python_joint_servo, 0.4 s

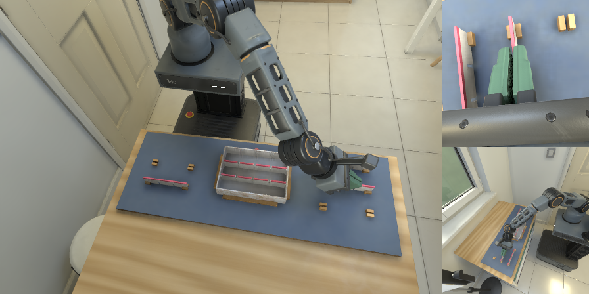R joints -43 60 68 -111 -38 -102, 476 536 49, -3 75 -66, 100 5 0, 2. Torso joints 419. Base. Camera 809 346 684, -50 -20 -84, -23 97 -9
arm.servo_j([-0.752, 1.046, 1.180, -1.940, -0.660, -1.773])
arm.gripper.move(0.002)
torso.move(0.419)
base.move(0.000, 0.000, 0.000)

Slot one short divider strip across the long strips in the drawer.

arm.servo_j([-0.752, 1.014, 1.192, -1.962, -0.667, -1.745])
arm.gripper.move(0.000)
